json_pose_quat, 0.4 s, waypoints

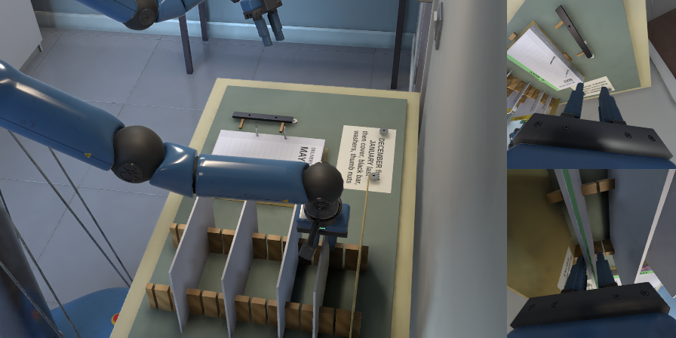R 703 -181 189, 5 27 -96, -98 17 0, 22. L 596 482 244, 30 -36 -88, 76 65 0, 30. Base. Camera 651 -1073 1214, -6 73 -68, 100 3 -6
{"right": {"position": [0.703, -0.181, 0.189], "rotation": [0.106, -0.637, 0.758, 0.091], "gripper": 0.022}, "left": {"position": [0.596, 0.482, 0.244], "rotation": [0.218, 0.407, 0.881, -0.101], "gripper": 0.030}, "base": [0.000, 0.000, 0.000]}

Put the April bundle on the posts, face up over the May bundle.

{"right": {"position": [0.704, -0.181, 0.190], "rotation": [0.107, -0.637, 0.758, 0.090], "gripper": 0.000}, "left": {"position": [0.595, 0.482, 0.244]}}
